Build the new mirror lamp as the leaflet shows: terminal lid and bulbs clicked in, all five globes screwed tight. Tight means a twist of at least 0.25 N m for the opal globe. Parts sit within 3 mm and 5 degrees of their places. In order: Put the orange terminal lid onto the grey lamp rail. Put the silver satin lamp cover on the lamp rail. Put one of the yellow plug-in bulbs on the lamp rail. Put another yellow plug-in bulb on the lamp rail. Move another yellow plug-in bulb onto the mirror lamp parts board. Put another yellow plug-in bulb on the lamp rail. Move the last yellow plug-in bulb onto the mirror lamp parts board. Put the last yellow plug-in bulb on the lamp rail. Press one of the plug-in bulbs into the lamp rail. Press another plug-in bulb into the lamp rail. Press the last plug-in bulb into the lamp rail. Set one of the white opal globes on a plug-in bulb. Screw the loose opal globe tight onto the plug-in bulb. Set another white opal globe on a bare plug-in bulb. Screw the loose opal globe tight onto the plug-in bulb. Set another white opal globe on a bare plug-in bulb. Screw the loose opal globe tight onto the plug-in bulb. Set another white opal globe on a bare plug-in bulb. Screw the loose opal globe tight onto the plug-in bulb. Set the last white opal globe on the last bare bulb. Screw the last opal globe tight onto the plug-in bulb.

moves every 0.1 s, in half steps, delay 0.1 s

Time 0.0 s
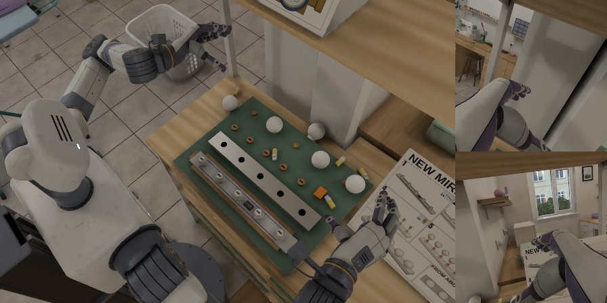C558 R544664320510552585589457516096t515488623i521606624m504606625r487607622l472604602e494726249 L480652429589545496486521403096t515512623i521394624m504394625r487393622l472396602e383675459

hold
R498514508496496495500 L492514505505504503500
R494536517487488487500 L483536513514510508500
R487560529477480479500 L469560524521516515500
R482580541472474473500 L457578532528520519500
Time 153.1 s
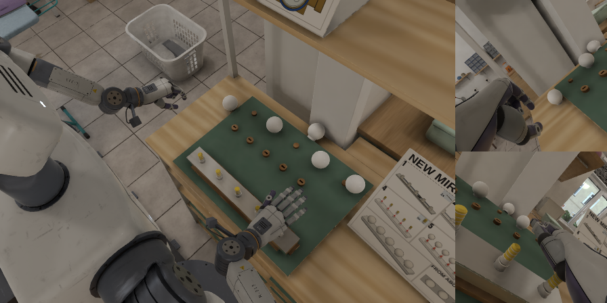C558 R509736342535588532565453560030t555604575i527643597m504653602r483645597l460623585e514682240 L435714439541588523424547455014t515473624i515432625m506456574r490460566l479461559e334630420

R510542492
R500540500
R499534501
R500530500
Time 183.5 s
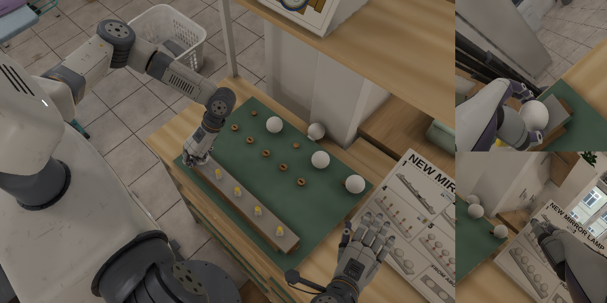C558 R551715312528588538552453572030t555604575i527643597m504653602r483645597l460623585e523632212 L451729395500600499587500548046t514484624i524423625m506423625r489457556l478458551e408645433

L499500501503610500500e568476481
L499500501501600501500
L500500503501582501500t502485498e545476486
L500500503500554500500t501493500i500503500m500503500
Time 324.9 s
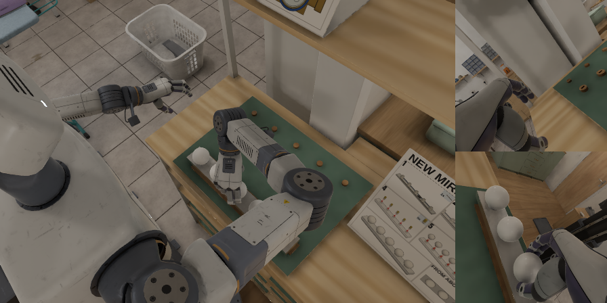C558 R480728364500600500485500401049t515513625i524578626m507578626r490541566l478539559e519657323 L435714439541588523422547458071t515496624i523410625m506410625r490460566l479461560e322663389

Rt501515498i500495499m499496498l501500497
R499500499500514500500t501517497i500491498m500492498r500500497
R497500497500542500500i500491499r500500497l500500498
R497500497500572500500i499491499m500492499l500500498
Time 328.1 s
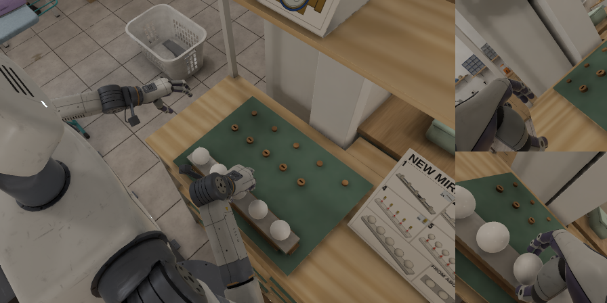C558 R481729364501600499552500585061t515508624i524584625m506585625r490540560l478541554e489701267 L435714439541588523422547458071t515496624i523410625m506410625r490460566l479461560e322663389

R499498501500384503500r500500502
R500500500500386503500r500500502l501499503
R500500500500388503500r500500502
R500498500500390503500r500500502l500500502
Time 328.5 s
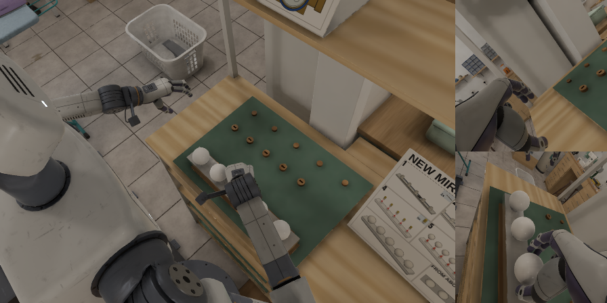C558 R480729364502600499472501596061t515509624i524584625m506584625r490540564l479539558e515687265 L435715439541588523422547458071t515496624i523410625m506410625r490460566l479461560e322663389

R500498500500392503500r500500502
R500498500500390503500e535456572
R499498501500388503500
R499498501499386504500
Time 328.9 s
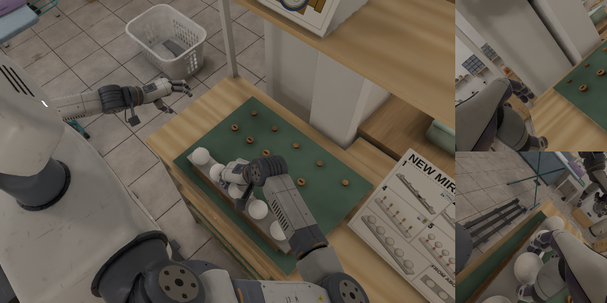C558 R480729364501600500412501548061t515509624i524584625m506584625r490540566l478539560e529674276 L435715439541588523422547458071t515496624i523410625m506410625r490460566l479461560e322663389

R500498500499384501500
R499498499499384501500
R499498499499384501500
R499498499499384501500
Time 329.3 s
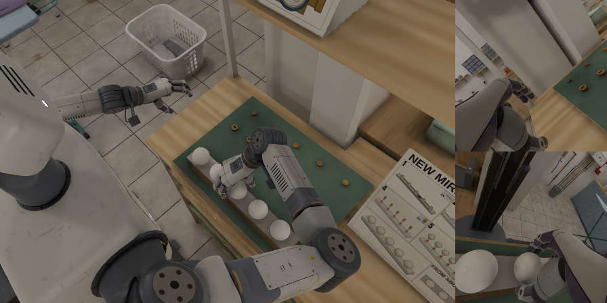C558 R480728364500600501405500468061t515509624i524584625m506584625r490540566l478539560e527670296 L435715439541588523422547458071t515496624i523410625m506410625r490460566l479461560e322663389

R500500500499384499500
R500500500499388499500t500508500i500493500m500493500e465468584
R500498500499402499500t500513500i500488500m500488500e475456572
R501498501499424499500t500512500i500488500m500488500e484456556
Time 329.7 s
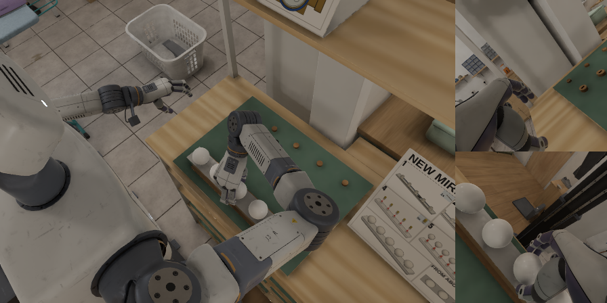C558 R480729363499600501458500409054t515512624i524581625m506581625r490540566l478539560e521664315 L435714439541588523422547458071t515496624i523410625m506410625r490460566l479461560e322663389

R500498500499456499500t500502500i500502500m500502500
Rt500507499i499501500m500501499r500500498l500500498
Rt500514498i499497499m500497498r500500497l501500497
Rt500515498i499495499
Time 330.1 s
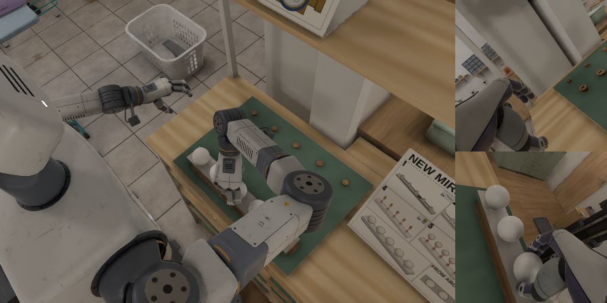C558 R480728364500600500484500401050t516514625i524578626m506578625r490540565l478539559e518659322 L435715439541588523422547458071t515496624i523410625m506410625r490460566l479461560e322663389

R500500497499506501500t500517497i499491499m500492498r500500497l501501497
R499500499500532500500r500500497
R499500499500564500500t500517497l500500498
R497500497500592500500r500500497l500500498e530520446
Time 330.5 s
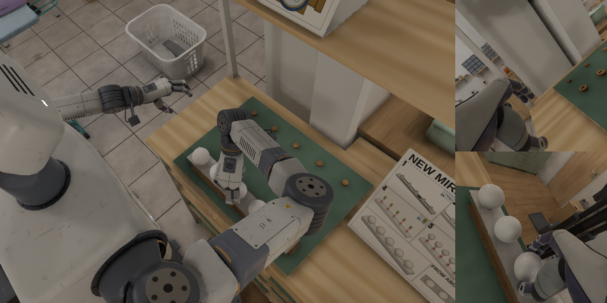C558 R480729364500600500469500405047t516515624i524577625m506577625r490540561l479540555e519659321 L435715439541588522422547458071t515496624i523410625m506410625r490460566l479461560e322663389

R499500499500606500500l500500498
R497500500500612500500i499493499r500501497l500501498
R497500500501616501500e539524403
R497500500501614501500
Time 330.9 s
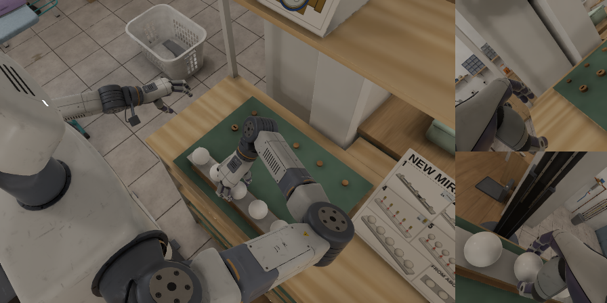C558 R480729364500600499412500453047t515515624i524577625m506577625r490540558l479540553e526664308 L435715439541588523422547458071t515496624i523410625m506410625r490460566l479461560e322663389

R499500501501616501500t502517497r500501499l500501498
R497500503501616499500
R497500503501614499500
R497500503501610501500r499501499e485542406
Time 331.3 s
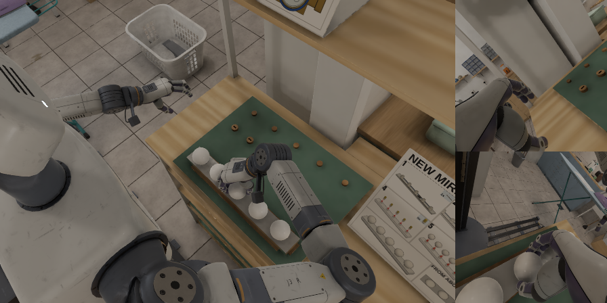C558 R480729364501600500406501534047t516515624i524576625m506577624r490541557l478542551e531668286 L435714439541588523422547458071t515496624i523410625m506410625r490460566l479461560e322663389

R497500503501608501500e447578406
R499500501501610499500e425586419
R501500501500612497500
R500500503500612497500
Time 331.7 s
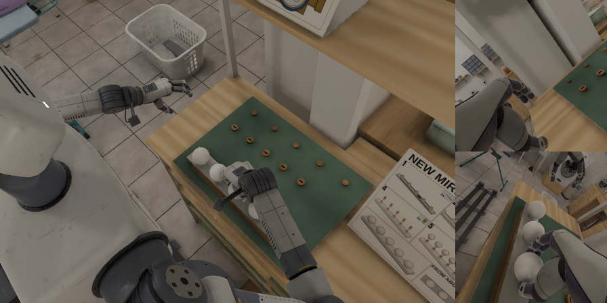C558 R480729364500600500459500591046t515515624i523576625m506577625r490542556l478542551e523681268 L435714439541588523422547458071t515496624i523410625m506410625r490460566l479461560e322663389

R500500503501612499500
R501500501501614499500
R501500501499618499500
R501500501497616497500
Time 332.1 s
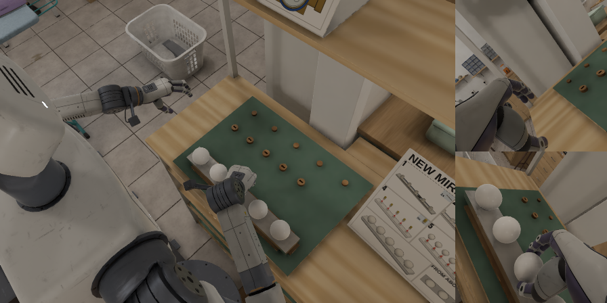C558 R480729364499600501538500592047t516515624i524576625m506577625r490542556l478542551e502696263 L435714439541588523422547458071t515496624i523410625m506410625r490460566l479461560e322663389

R501500501497614497500
R503498500497602497500e393522565
R501498499497584497500t502514498i500495499m500495499r500501500e408510560
R501500499497552497500t501505500i500498500m500498500
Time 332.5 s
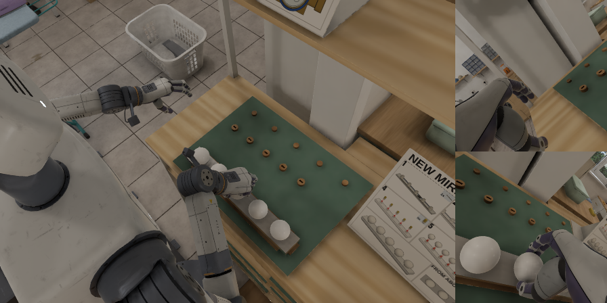C558 R480729364499600501588500547047t516515624i523576625m506577625r490542556l478542551e475705273 L434714439541588523422547458071t515496624i523410625m506410625r490460566l479461560e322663389

Rt500499500i500501500m500501500r500499500
R501498501499478499500t500497500i500503500m500503500r500499500
R501500501499440501500t500496500i500505500m500505500
R500500500499410501500t499495500i500507500m500506500r500498502l500499501
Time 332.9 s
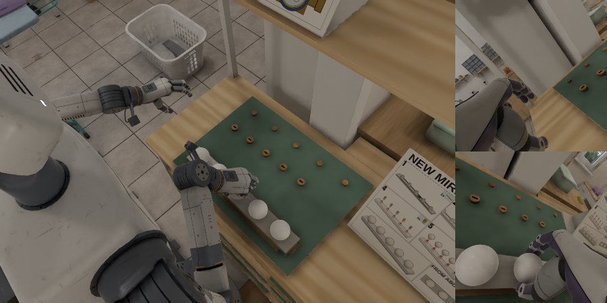C558 R480729364500600500593499537052t516511624i524578625m506579625r490542556l478542551e469705277 L434715439541588523422547458071t515496624i523410625m506410625r490460566l479461560e322663389

R500500500500394500500r500499506l501498505e612478439
R497500500500386500500t499499500r500499506l500499504
R497502500499386501500l500500505
R497500500500384503500t500501500r500500502l500499504e636432478
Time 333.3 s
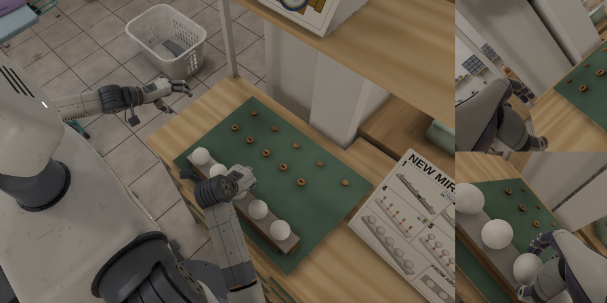C558 R480729364501600500541500591061t515508624i524584625m506584625r490540562l478540555e490701265 L435714439541588523422547458071t515496624i523410625m506410625r490460566l479461560e322663389

R499500499500384503500t500501500r500500502l501499504
R501500499500384503500r500500502
R501500499500386503500r500500502
R500500500500388503500r500500502e569436557
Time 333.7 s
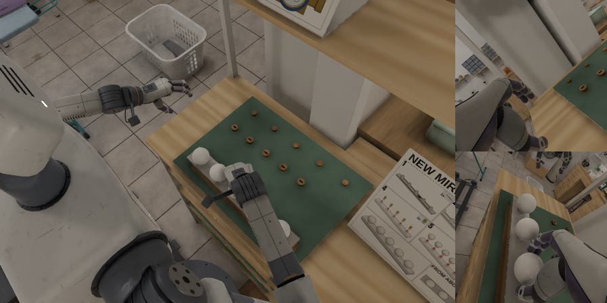C558 R480729364501600500470501595060t515509624i524584625m506584625r490540564l479539559e517686265 L435714439541588523422547458071t515496624i523410625m506410625r490460566l479461560e322663389

R500500500500390503500
R497498500500388503500
R499498499499386501500
R497498500497384503500
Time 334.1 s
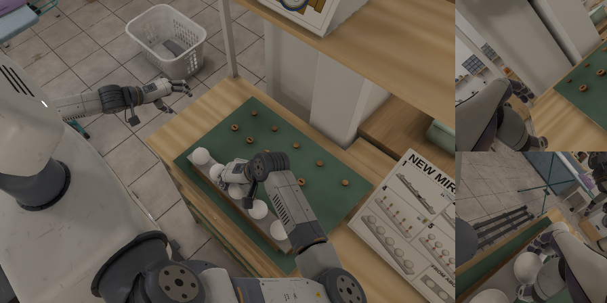C558 R480729364501600501406501535060t515509624i524584625m506584625r490540566l479539559e528675279 L435714439541588523422547458071t515496624i523410625m506410625r490460566l479461560e322663389

R499498499497382503500
R499498499499384501500
R499498499499384501500
R499498499499384501500
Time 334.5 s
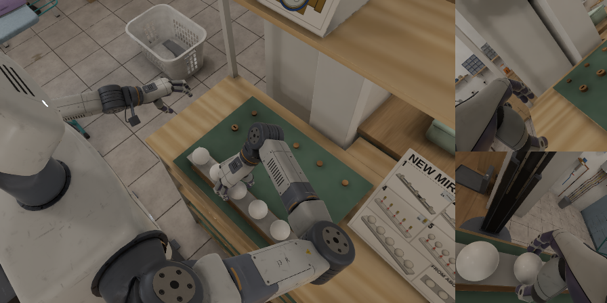C558 R480729364500600501411501454060t515509624i524584625m506584625r490540566l479539559e525670300 L435715439541588523422547458071t515496624i523410625m506410625r490460566l479461560e322663389

R500498500497384500500t500504500i500496500m500497500e468464589
R500500500499396499500t500512500i500488500m500489500e477452579
R503500500499414499500t500512500i500488500m500488500e485446564
R501498499499448499500t500502500i499500500m500501500
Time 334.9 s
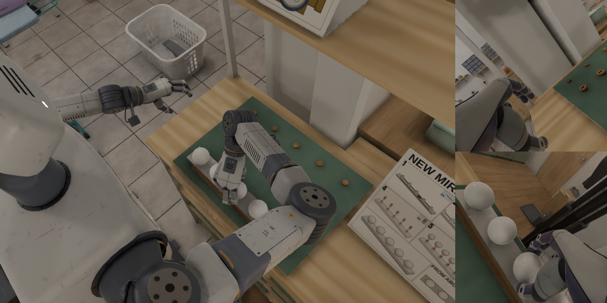C558 R480729364500600501469501405049t516514625i524578625m506578625r490540566l479539559e520663318 L435715439541588523422547458071t515496624i523410625m506410625r490460566l479461560e322663389

R501498499497478500500t500506499i499501499m500501499r500500499l500500499
Rt500513498i499497499m500498499r500500497l500500497
Rt500515498i500495499m500495499l501500497
R499500499500502500500t500517498i500492500m500493499r500500497
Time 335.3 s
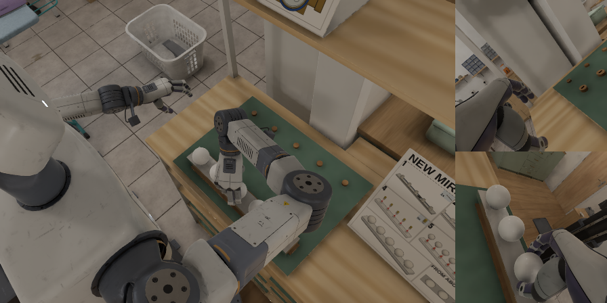C558 R480729364500600499485499401048t516515624i523578625m506578625r490540564l479539558e518659323 L435715439541588523422547458071t515496624i523410625m506410625r490460566l479461560e322663389

R497500497501524499500m500492499r500500497l501501498
R497500497501554499500i499492499l501500498
R499500499501584501500t501517497r500500497l500500498e527520452
R497500500501604501500r500500497l500500498
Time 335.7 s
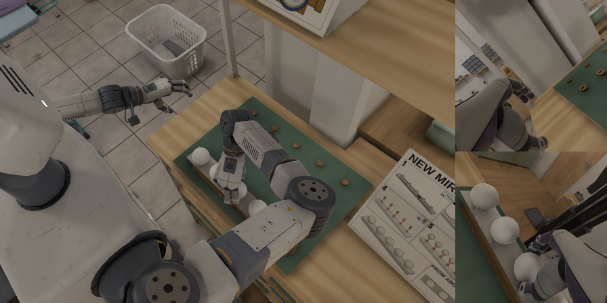C558 R480729364500600500460500408046t515515625i524576625m507577625r490540561l479540555e520660320 L435715439541588522422547458071t515496624i523410625m506410625r490460566l479461560e322663389

R497500500500612500500i499494499l500500498
R497500500500612500500e539522409
R499500501501614501500r500501498l500501498
R499500501501616501500
